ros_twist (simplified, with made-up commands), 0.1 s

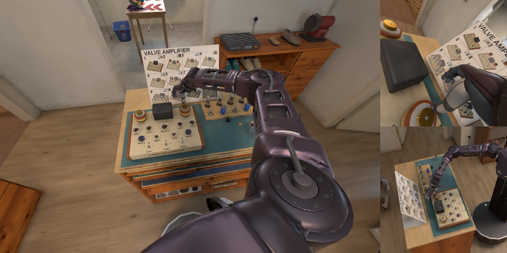R 604 -313 110, 1 0 -100, 100 8 1, 56, tips 12 8 105, 20 77 105, 6 77 105, -8 34 55, -18 33 50. Base. Head -35 53. Camera 114 -41 614, 50 -35 -79, -57 -82 0

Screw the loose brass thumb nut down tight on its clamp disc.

twist: {linear: {x: -0.004, y: -0.010, z: 0.000}, angular: {x: 0.00, y: 0.00, z: 0.00}}
gripper: {position: 0.064}
thumb: {thumb_x: -0.029, thumb_y: -0.007, thumb_z: -0.015}
index: {index_x: 0.000, index_y: 0.000, index_z: 0.000}
middle: {middle_x: 0.000, middle_y: 0.000, middle_z: 0.000}
ring: {ring_x: 0.000, ring_y: 0.000, ring_z: 0.000}
little: {little_x: 0.000, little_y: 0.000, little_z: 0.000}
cmd_vel: {linear: {x: 0.000, y: 0.000}, angular: {z: 0.00}}
head: {pan: 0.00, tilt: 0.00}
